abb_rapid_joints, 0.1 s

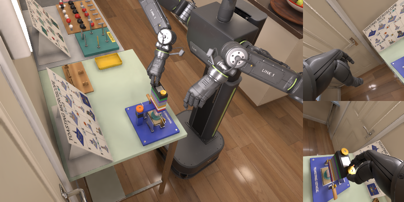R joints 131 23 -120 130 73 -49 87, 407 7 247, -2 -1 -100, 88 48 -2, 18, tips 12 23 104, 21 54 105, 5 55 105, -8 34 48, -18 35 43. L joints 142 66 -110 112 95 -81 43, 472 280 419, 0 0 -100, -100 4 0, 33, tips 13 -8 105, 12 -70 105, 5 -37 62, -9 -34 56, -18 -32 50. Torso joints 740. Base. Camera 926 605 1046, -41 -50 -76, -81 58 6
T_ROB_R: MoveAbsJ [131.4,23.1,-120.1,129.7,72.7,-48.8,86.6], vmax, fine, tool0;
T_ROB_R: g_MoveTo 18.5;
T_ROB_R: Set_thumb [12.4,23.4,104.0];
T_ROB_R: Set_index [20.8,54.3,105.4];
T_ROB_R: Set_middle [4.8,54.7,105.0];
T_ROB_R: Set_ring [-7.8,34.2,47.7];
T_ROB_R: Set_little [-18.0,34.6,43.1];
T_ROB_L: MoveAbsJ [142.4,65.8,-110.3,112.1,94.6,-81.0,43.0], vmax, fine, tool0;
T_ROB_L: g_MoveTo 32.9;
T_ROB_L: Set_thumb [13.0,-7.9,104.5];
T_ROB_L: Set_index [12.4,-70.2,105.3];
T_ROB_L: Set_middle [5.5,-36.7,62.1];
T_ROB_L: Set_ring [-8.6,-33.7,55.7];
T_ROB_L: Set_little [-18.2,-32.5,49.9];
Set_torso [739.8];
Set_base [0.0,0.0,0.0];

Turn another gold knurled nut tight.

T_ROB_R: MoveAbsJ [133.6,11.1,-117.6,125.8,81.7,-68.1,119.1], vmax, fine, tool0;
T_ROB_R: g_MoveTo 3.7;
T_ROB_R: Set_thumb [13.7,36.7,100.5];
T_ROB_R: Set_index [19.2,47.6,103.5];
T_ROB_R: Set_middle [5.0,47.4,102.5];
T_ROB_R: Set_ring [-7.9,33.9,48.3];
T_ROB_R: Set_little [-17.6,34.2,43.6];
T_ROB_L: MoveAbsJ [142.5,65.8,-110.2,112.0,94.7,-81.1,42.9], vmax, fine, tool0;
T_ROB_L: g_MoveTo 32.7;
T_ROB_L: Set_thumb [12.9,-8.3,104.5];
T_ROB_L: Set_index [12.4,-70.3,105.3];
T_ROB_L: Set_middle [5.5,-36.7,62.2];
T_ROB_L: Set_ring [-8.6,-33.7,55.9];
T_ROB_L: Set_little [-17.4,-32.3,49.3];
Set_torso [738.9];
Set_base [-0.2,0.0,0.0];
